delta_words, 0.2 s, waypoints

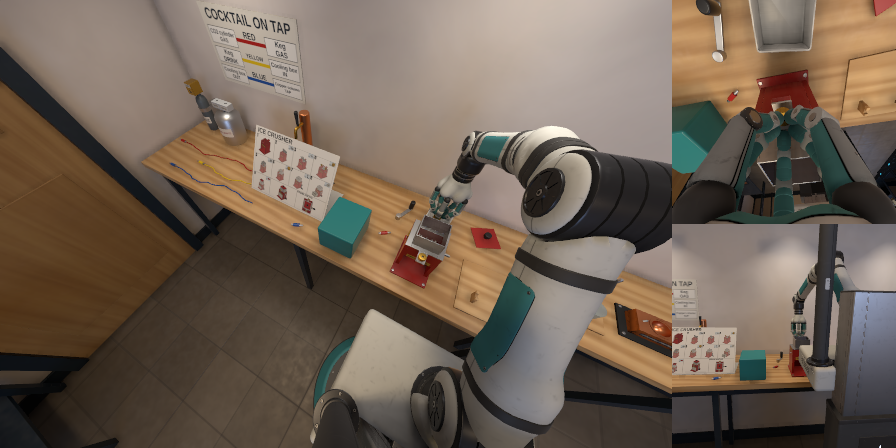R 368 632 469, -7 99 -14, -5 -14 -99, 12, tips 0 -14 147, 15 -6 147, 8 11 147, -8 12 146, -12 -4 146. Base. Camera 840, 0 83 55, 100 0 0

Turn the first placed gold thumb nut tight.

R right 0 ccw 4 tipleft 1t500500500i499501500m500500500r500500500l499499501 B500500500
